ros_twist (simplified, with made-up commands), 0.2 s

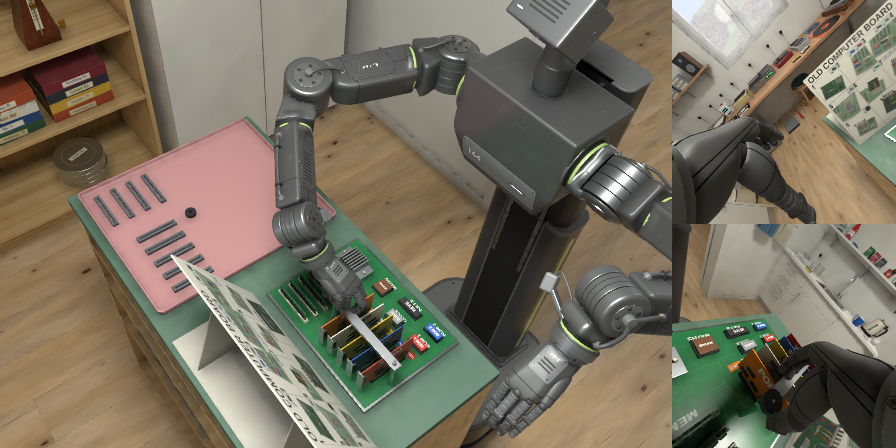R 497 -11 109, 0 0 -100, -34 94 0, 49, tips 6 7 104, 20 69 105, 5 68 105, -8 33 56, -18 32 50. L 501 364 340, 0 0 -100, -100 0 0, 81, tips 13 10 103, 18 -89 104, 3 -90 105, -11 -90 102, -24 -88 86. Base. Camera 970 502 1202, -41 -48 -78, -79 61 4

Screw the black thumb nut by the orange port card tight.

right_twist: {linear: {x: -0.002, y: -0.001, z: 0.002}, angular: {x: 0.00, y: 0.00, z: 0.00}}
right_gripper: {position: 0.052}
right_thumb: {thumb_x: 0.017, thumb_y: -0.001, thumb_z: -0.002}
right_index: {index_x: 0.000, index_y: 0.000, index_z: 0.000}
right_middle: {middle_x: 0.000, middle_y: 0.000, middle_z: 0.000}
right_ring: {ring_x: 0.000, ring_y: 0.000, ring_z: 0.000}
right_little: {little_x: 0.000, little_y: 0.000, little_z: 0.000}
left_twist: {linear: {x: -0.001, y: -0.002, z: 0.001}, angular: {x: 0.00, y: 0.00, z: 0.00}}
left_gripper: {position: 0.081}
left_thumb: {thumb_x: 0.000, thumb_y: 0.000, thumb_z: 0.000}
left_index: {index_x: 0.000, index_y: 0.000, index_z: 0.000}
left_middle: {middle_x: 0.000, middle_y: 0.000, middle_z: 0.000}
left_ring: {ring_x: 0.000, ring_y: 0.000, ring_z: 0.000}
left_little: {little_x: 0.000, little_y: 0.000, little_z: 0.000}
cmd_vel: {linear: {x: 0.000, y: 0.000}, angular: {z: 0.00}}
